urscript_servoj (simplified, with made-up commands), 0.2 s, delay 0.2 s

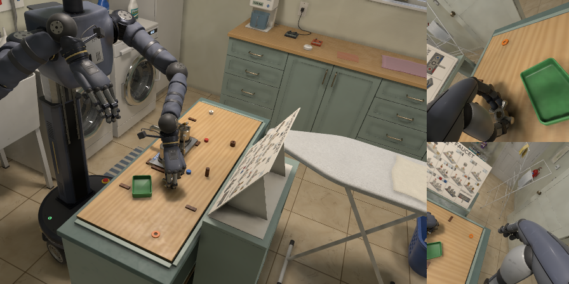R joints 83 57 -44 107 -110 103 -142, 529 -306 1259, 0 0 -100, 100 0 0, 96, tips 15 -12 123, 21 106 124, 4 106 125, -13 107 122, -28 104 102. L joints 68 6 -88 65 50 -48 34, 618 -89 882, 0 0 -100, -81 58 0, 26, tips 14 -26 124, 23 -67 125, 6 -67 125, -10 -43 56, -22 -42 51. Torso joints 762. Base. Camera 1193 -857 1774, -39 72 -58, 83 55 12
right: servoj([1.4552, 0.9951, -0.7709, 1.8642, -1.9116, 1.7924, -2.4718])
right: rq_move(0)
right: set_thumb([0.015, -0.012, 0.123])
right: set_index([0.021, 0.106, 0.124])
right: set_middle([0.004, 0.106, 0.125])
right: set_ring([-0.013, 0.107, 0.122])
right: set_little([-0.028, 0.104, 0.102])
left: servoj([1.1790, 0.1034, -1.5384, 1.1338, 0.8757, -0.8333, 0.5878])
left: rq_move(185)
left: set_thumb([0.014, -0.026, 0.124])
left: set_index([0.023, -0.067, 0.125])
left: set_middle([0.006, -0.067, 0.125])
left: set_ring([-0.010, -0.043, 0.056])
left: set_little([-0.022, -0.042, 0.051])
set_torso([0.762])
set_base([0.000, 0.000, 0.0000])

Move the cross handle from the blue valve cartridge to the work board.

left: servoj([1.1722, 0.1021, -1.5398, 1.1285, 0.8674, -0.8248, 0.5893])
left: rq_move(166)
left: set_thumb([0.014, -0.022, 0.124])
left: set_index([0.023, -0.071, 0.125])
left: set_middle([0.006, -0.071, 0.125])
left: set_ring([-0.010, -0.042, 0.056])
left: set_little([-0.021, -0.041, 0.052])
